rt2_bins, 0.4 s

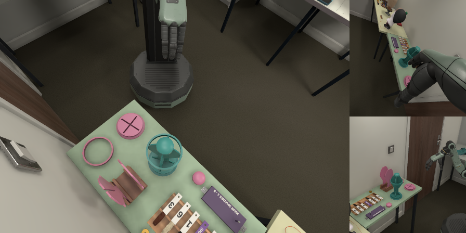R 530 9 344, 0 0 -100, 100 0 0, 115, tips 19 -13 148, 27 125 149, 5 126 150, -16 126 145. Base. Camera 1025 -61 824, -39 10 -92, 6 99 8

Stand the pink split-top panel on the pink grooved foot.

0 128 128 128 128 128 128 0 128 128 128 128 128 128 128 128 128 128 128 128 208 127 124
